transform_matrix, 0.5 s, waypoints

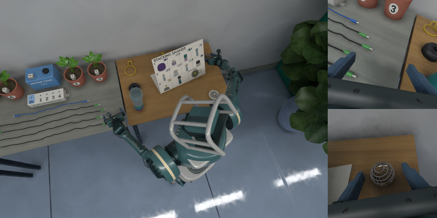R 539 -674 832, 85 -13 -52, -15 -99 0, 80. L 560 246 911, 80 -15 -58, -17 -99 1, 110. Base. Camera -18 300 2194, 28 -26 -93, -62 -78 3
right matrix: 0.510 -0.147 0.847 0.539 -0.077 -0.989 -0.126 -0.674 0.857 -0.001 -0.516 0.832; gripper: 0.080
left matrix: 0.575 -0.171 0.800 0.560 -0.091 -0.985 -0.145 0.246 0.813 0.010 -0.582 0.911; gripper: 0.110
base: 0.000 0.000 0.000

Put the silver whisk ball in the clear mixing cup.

right matrix: 0.510 -0.149 0.847 0.541 -0.077 -0.989 -0.128 -0.674 0.857 0.000 -0.516 0.829
left matrix: 0.574 -0.171 0.801 0.560 -0.091 -0.985 -0.145 0.246 0.814 0.010 -0.581 0.911
